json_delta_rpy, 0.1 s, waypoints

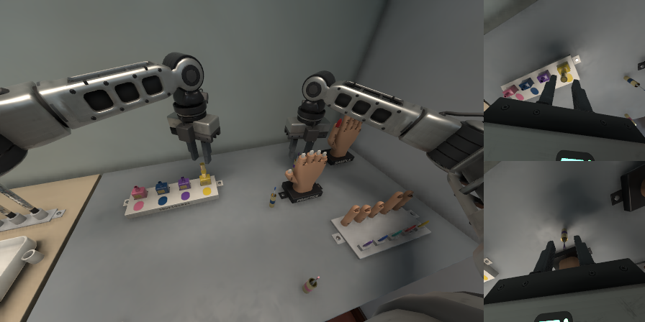R 470 -316 76, 0 0 -100, -21 -98 0, 37. L 483 -10 121, 0 0 -100, -60 -80 0, 30. Base. Head -16 41. Camera 121 -23 402, 73 -21 -65, -27 -96 0

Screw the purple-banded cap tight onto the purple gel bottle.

{"right": {"position": {"x": 0.0, "y": 0.0, "z": -34.0}, "rotation": {"roll": 0.6, "pitch": -0.2, "yaw": 0.1}}, "left": {"position": {"x": 0.0, "y": 0.0, "z": 30.0}, "rotation": {"roll": 0.2, "pitch": -0.2, "yaw": 41.0}}, "base": {"forward": -0.1, "left": 0.0, "turn_left": 0.0}, "head": {"pan": 0.1, "tilt": 0.0}}
